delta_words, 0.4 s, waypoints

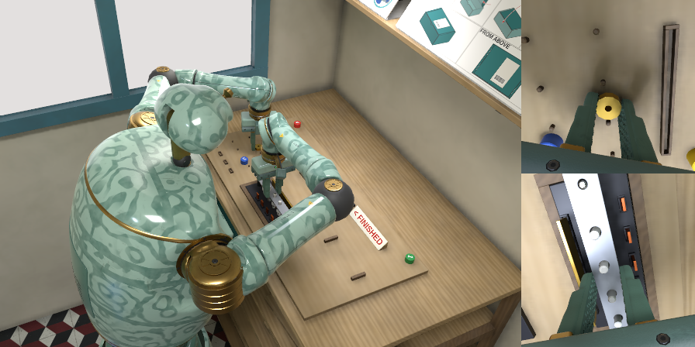R 58 1009 1091, 1 100 -1, -91 0 -42, 25. L 19 1054 1350, 0 100 -1, 100 0 9, 22. Base. Camera 1080, 2 65 76, 100 -2 0

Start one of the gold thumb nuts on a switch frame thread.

R right 1 down 12 near 1 close 25 L right 0 close 22 B500500500
